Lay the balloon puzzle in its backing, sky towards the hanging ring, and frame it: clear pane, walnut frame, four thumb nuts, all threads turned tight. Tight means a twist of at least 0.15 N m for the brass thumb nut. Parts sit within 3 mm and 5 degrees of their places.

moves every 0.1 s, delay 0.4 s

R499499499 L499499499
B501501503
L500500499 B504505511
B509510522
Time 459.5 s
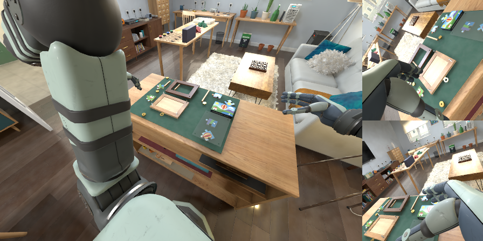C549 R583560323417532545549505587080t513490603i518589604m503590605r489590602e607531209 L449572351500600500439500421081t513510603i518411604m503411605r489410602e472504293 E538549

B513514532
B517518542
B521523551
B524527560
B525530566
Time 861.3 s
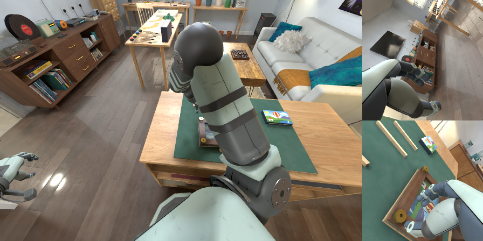C552 R529620360500600500599500487039t513514604i520565606m506565606r491534555e509523311 L367609284469591528527537411040t512487605i520435605m505435605r492466555e391539186 E466552

R502500500 B494490476
B490483460
B487478447
B484474438
B482472432
B482471431
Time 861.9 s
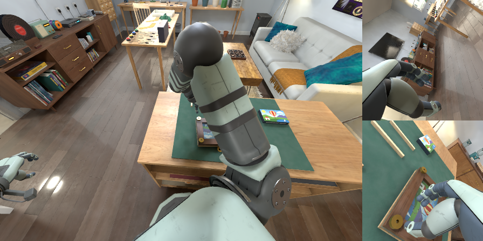C552 R530620360501600500599499487039t513514604i520565606m506565606r491534555e511524311 L368610284469591529528537411040t512487605i520435605m505435605r492466555e393539186 E466552

B483473434
B485476441
B488480451
B492486465
B496492481
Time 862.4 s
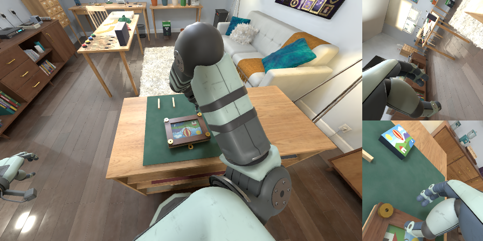C552 R529620360500600500599500487039t513514604i520565606m506565606r491534555e509523311 L368609284469591528527537411040t512487605i520435605m505435605r492466555e391539185 E466552

hold
hold
hold
hold
hold
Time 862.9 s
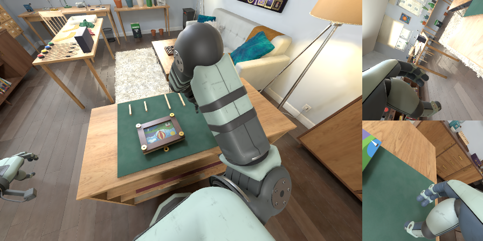C552 R528621360500600500599500487039t513514604i520565606m506565606r491534555e508524311 L367608284468591528527537411039t512487605i520435605m505435605r492466555e390539185 E466552

R487498498502481496500t500498501i500501500m500502500 L523500507501503500500t501498500i500501500m500502500
R470496495503462492500 L542503515502506499500t501494500i500505500m500506500
R463495492505455491500t500499500e477494469 L548505517503508498500t500491500i500508500m500509500
R465496492506454492500e497490483 L549504517503508498500t500489500i500511500m500511500
R467495493507454494500e506489491 L551503518503508499500t500496500i500505500m500506500
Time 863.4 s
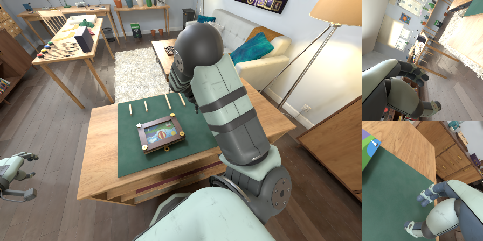C552 R529620360500600500599500487039t513514604i520565606m506565606r491534555e509523311 L367609284469591528527537411039t512487605i520435605m505435605r492466555e391539186 E466552

R468495494508454496500e506491493 L552503519503508499500t500496500i500505500m500504500
R467496494509454498500e507493497 L551504519503508498500t500500499i499500500
R466497494508454499500e509495501 L549504518503508498500t500495499i499503500m500503499r500500499
R466498494506454500500e513494505 L548504518503508498500t500499500i500501500m500501500r500501500
R467498494504455501500 L548504518503508498500
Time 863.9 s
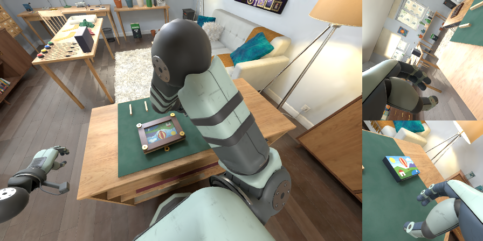C552 R512618357509598515578484561041t513512604i520566606m506567606r491534555e502519299 L392611294475590536517541410019t513477605i520445605m505446606r492466555e390536198 E466552

R471499496502460502500e529492515 L543503516503507499500t500496499i500502499m500502499r500500499
R477500498500466502500e537493519 L537502513502506499500t500499500i500501500m500499500r500499500
R478500497499468501500 L534502512502505498500t500498500m500501500
R478499497499469500500 L533502512502505498500t500495499i500502500m500502499r500500499
R477500498498469499500 L533503513502505499500t500500501i500499500m500499500r500500501
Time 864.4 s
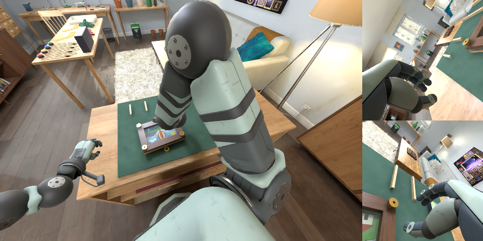C552 R492616354491595529504472596041t513512604i520566606m506567606r491534555e509515300 L419614304485588544505545411015t513475604i520447605m505448605r492467555e391535219 E466552

R476500499498468499500 L534503513502505499500i500499500
R471501498498462497500 L539503514502506498500t500503501m500498501r500500501
R466502497498456494500 L544504516502508498500
R464503496498453492500 L547504518502508498500
R463504496499453491500 L548504518502508497500e524511533
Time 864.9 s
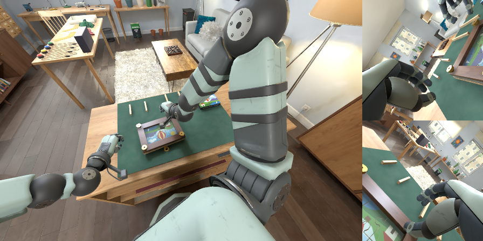C552 R478617352477596517448473581041t513512604i520566606m506567606r491534555e533515313 L438616311492587549497548413009t513471604i520449605m505450604r492466555e397536236 E466552

R463504495501454491500 L548504517502508497500e523514530
R463505493503454491500 L547504517502508497500e524514527
R464507492505455491500 L548504517502507498500e526515526
R467510492506459493500 L547504517502507498500e527517524
R479516494504474496500 L540508514502507498500
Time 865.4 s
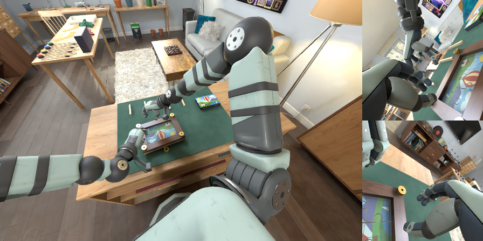C552 R460618350484599498403484520041t513512604i520566606m506567606r491534555e533525322 L462618320502586552488552415013t513473605i520448605m505448605r492466556e409539255 E466552

R492520497501489498500 L531513510502505498500
R499513498 L519517505501503499500
L507519501
R501500499501500500500 L500517499
R500499499 L499514499
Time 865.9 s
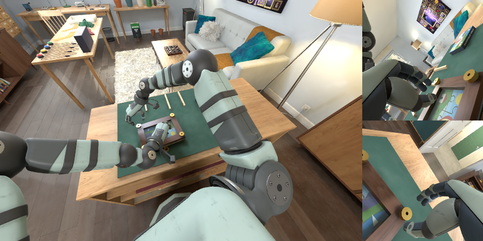C552 R444624347500600500414500448041t513512604i520566606m506567606r491534555e512541325 L487622330513583553479555419013t513474605i520448605m505448605r492466556e423547268 E466552

L499512499
L500510499
L500506498
L500504499500500500500
Lt500506501
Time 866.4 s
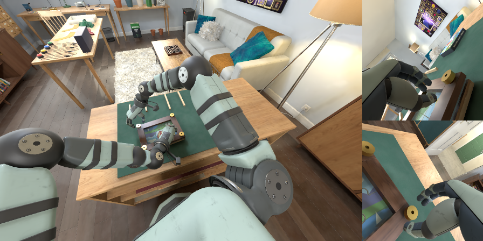C552 R443628347500600500416500446041t513512604i520566606m506567606r491534555e510544326 L492631332516583554477556420013t513474605i520448605m505448605r492466556e430553273 E466552

L500502500t500507502
Lt500508502
Lt500509502
Lt500510502
Lt500511502
Lt500512502
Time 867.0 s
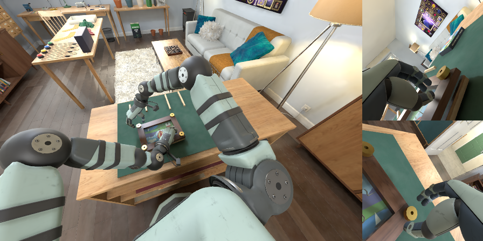C552 R443628347500600500416500446041t513512604i520566606m506567606r491534555e510544326 L492633332516583554478556420009t513469603i520448605m505448605r492466556e432554274 E466552

R500499499 Lt500512503
Lt500513503
Lt500513503
R498502500 Lt500514503
R496507500 L500505499
R496512499 Lt500515503
R498514499 Lt500516502
R500511500
R500505500 Lt500518502
hold
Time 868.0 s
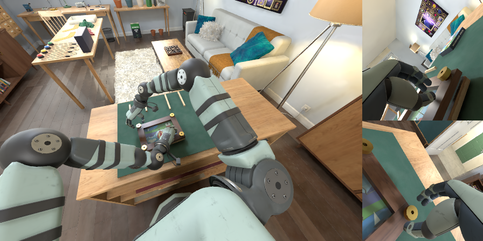C552 R442630348500600500416500446041t513512604i520566606m506567606r491534555e509546327 L492633332516582554478557421010t513470604i520448605m505448605r492466556e431554274 E466552

Lt500518503
Rt500504500i500496500m500496500 Lt500519503
Rt500505500i500495500m500494500
Rt500505500i500494500 Lt499520503
Rt500504500i500494500m500494500
Rt500504500i500494500m500494500 Lt499521502
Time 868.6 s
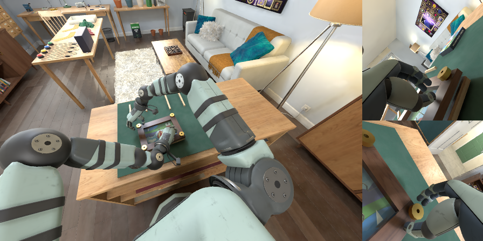C552 R441634348500600500416500446041t513512604i520566606m506567606r491534555e508549327 L492633332516582554478557421011t513471604i520448605m505448605r492466556e431554274 E466552

Rt500504500i500494500m500494500 L500506498
Rt500504500i500494500m500494500
Rt500504500i500494500m500494500 Lt499522502
Rt499500500i500499500m500494500
Rt500506499i500495499m500497499
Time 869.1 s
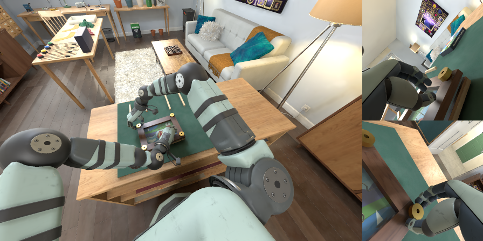C552 R441634348500600500416500446026t513519604i520557606m506558606r491534555e508549327 L492633332516582554478557421011t513471604i520448605m505448605r492466556e431554274 E466552

Rt501519494i499489496m499492495r500500499 Lt499523502
Rt503526491i498486495m499489494r500500497
Rt503524492
Rt503524492i497486495
Rr500500498 Lt499524502
Rr500500498
hold
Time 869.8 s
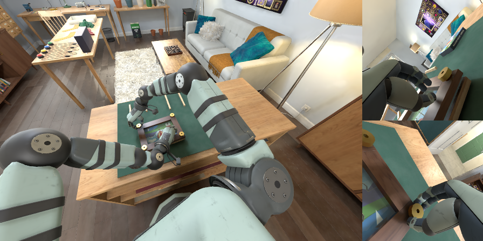C552 R441634348500600500416500446018t512522604i521553606m505552605r491534554e508549327 L492633332516582555478557421012t513472604i520448605m505448605r492466556e432554274 E466552

R501499499500506500500r500500498
R501499499500517500500
R501499500500525500500
R501499499500527500500t505524492r500501498
R501499499501521500500t507527490i498484494m499487495
R501499499501511500500t508530488i497483494m499486494
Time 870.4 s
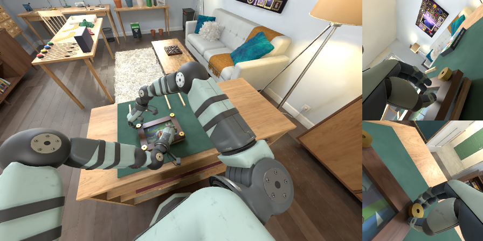C552 R441634348500600500412500452018t511522604i520553606m505552605r491534550e508548327 L492633332516582555478557421012t513472604i520448605m505448605r492466556e432554274 E466552

Rt509532485i497481492m500484492r500501499 Lt499524501
Rt509532486
R500500499r500501499
R501500498500503500500t507531486i495480492
R501499497500510500500 Lt498523502
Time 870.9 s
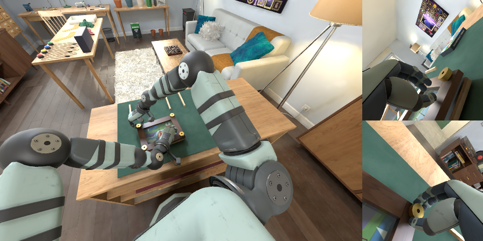C552 R442634348500600500401500485016t510523604i520553606m504551605r491535548e510540324 L492633332516582555478557421012t513472604i520448605m505448605r492466556e432554274 E466552

R501500497499515500500
R501500498500517500500t508532485
R501499498500514500500 Lt498522502
Rt511532485
hold
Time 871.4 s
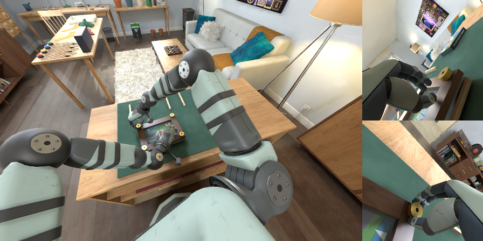C552 R442633348500600501400500495016t510523604i523552606m509552605r491536547e510539323 L492633332516582555478557421013t513473604i520448605m505448605r492466556e432554274 E466552

Rt512532485i493481491m495484492
hold
R500500499500503500500 Lt498521502
R499500500500509500500i495478490m502490495
R499499499500510500500m503495498
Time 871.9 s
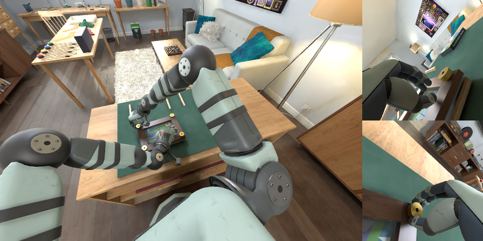C552 R442634348500600500401500510016t510523604i524552606m509552605r491536547e510536322 L492633332516582554478557421013t513473604i520448605m505448605r492466556e431554274 E466552

hold
Ri489476489m501497499 Lt498520503
Ri488476488m500496498
hold
R498500497500506500500i493475488
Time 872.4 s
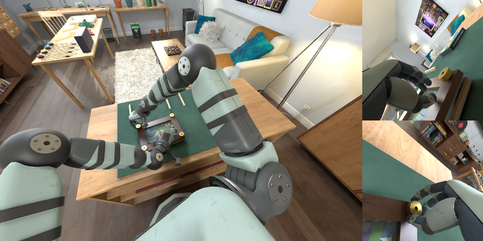C552 R442634348500600500402500521012t515524604i528552605m504545603r491536547e510535322 L492633332516582554478557421013t513473604i520448605m505448605r492466556e431554274 E466552

R499500498500517500500
R499500498500524500500 Lt498520501
R498500498500527499500
R498500498500522500500
R498500499501511500500
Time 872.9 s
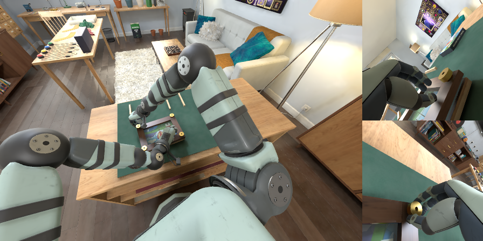C552 R442634348500600500404500527013t515524604i522554606m504545603r491536547e509535321 L492632332516582554478557421013t513473605i520448605m505448605r492466556e431554274 E466552

Rt513531485i492474488m501492497
hold
R498500500500501500500 Lt498519501
R498500500500506500500
R498500500500514499500t515532485i493475488m500491496
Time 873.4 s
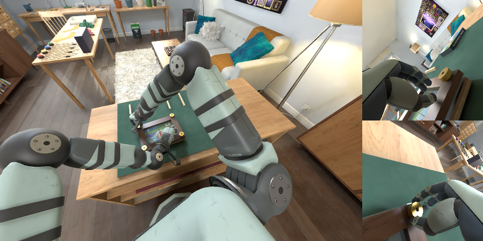C552 R442634348500600500418500557013t509525604i524553606m504548604r491536547e505532317 L492633332516582554478557421013t513473604i520448605m505448605r492466556e431554275 E466552

R498500500500515499500 Lt498519502
Rt518531484m500489495
hold
Lt498518503
hold
hold
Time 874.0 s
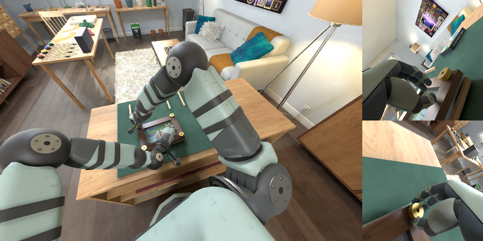C552 R442633347500600499425500566014t507524603i523553606m504550605r491536547e503532315 L492633333516582554478557421013t513473603i520448605m505448605r492466556e431554275 E466552

R500500502501503500500t514533484i494476488m502487494
hold
R499500502501503499500
R499500502
hold
hold
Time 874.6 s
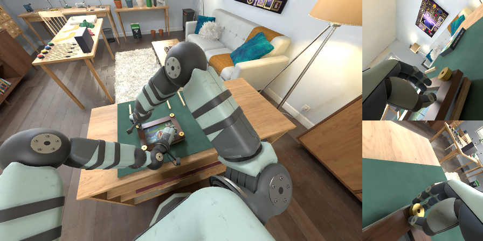C552 R442633347499600499426500568016t512523604i523553606m503551605r491536547e503532315 L492633333516582554478557421012t513472604i520448605m505448605r492466556e431554275 E466552

Rt508518494i495487495m500493497
Rt499500500i500501500m500499500
Rt500499500m500501500
hold
Rt501501500i500501500m500502500
Rt501501500i500502500m500502500
Rt501497499i500505500m500505500
